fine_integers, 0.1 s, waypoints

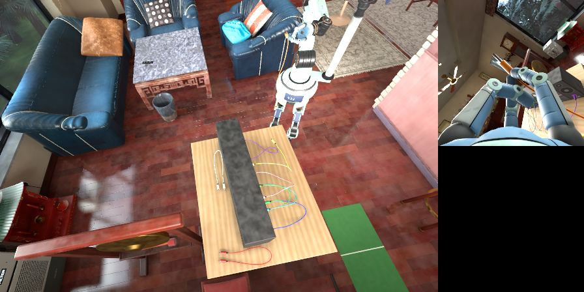R 303 -134 636, 75 -64 16, 12 -10 -99, 14, tips 0 28 102, 7 4 146, -7 5 146. Base. Camera 1364 -105 1254, -46 -24 -86, -32 94 -9
30312,-13421,63569,-7221,15476,-18161,1354,0,2829,10186,669,419,14576,-672,455,14587,0,0,0

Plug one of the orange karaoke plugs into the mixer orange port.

30334,-13424,63560,-7348,15559,-18061,1769,0,2820,10192,-1104,256,13580,1097,318,13608,-434,1666,-78
